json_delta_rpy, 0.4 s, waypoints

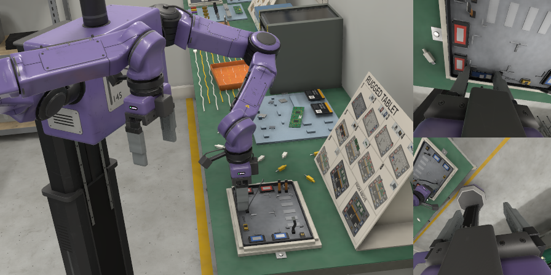R 369 -248 333, 0 0 -100, 0 -100 0, 94. L 394 51 28, 0 0 -100, 54 -84 0, 55. Base. Camera 1003 -1065 882, -47 75 -46, 87 49 -8

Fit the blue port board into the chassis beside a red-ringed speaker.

{"right": {"position": {"x": 0.2, "y": -0.1, "z": 0.0}}, "left": {"position": {"x": 3.8, "y": 13.6, "z": 30.0}, "rotation": {"roll": -0.3, "pitch": 0.0, "yaw": 0.6}, "grip": 0.64}, "base": {"forward": 0.0, "left": 0.1, "turn_left": 0.0}}
